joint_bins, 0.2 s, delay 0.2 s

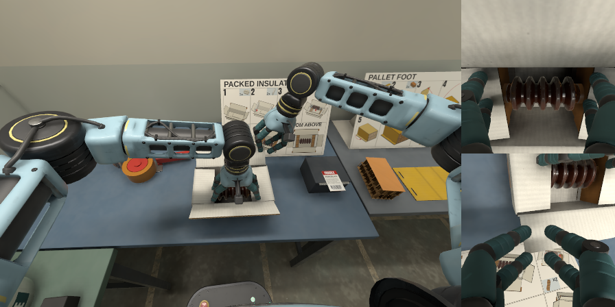R joints 90 49 -90 97 100 -78 -39, 500 -156 992, 1 28 -96, 6 96 28, 14, tips 19 -15 131, 19 15 131, -19 15 131, -19 -15 131. L joints 90 8 -101 96 88 -79 -6, 388 -51 916, 0 -1 -100, 7 100 -1, 112, tips 18 66 131, 19 -65 131, -19 -66 131, -19 65 131. Torso joints 713. Base. Head -6 50. Camera 128 -8 1409, 64 -7 -77, -10 -99 0

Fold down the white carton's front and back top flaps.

123 114 123 110 123 132 123 31 128 128 128 128 128 128 128 128 128 128 128 128 132 127 125 128 132 131 128 255 128 128 128 128 127 128 128 128 128 128 128 128 128 128 128 128 128 128
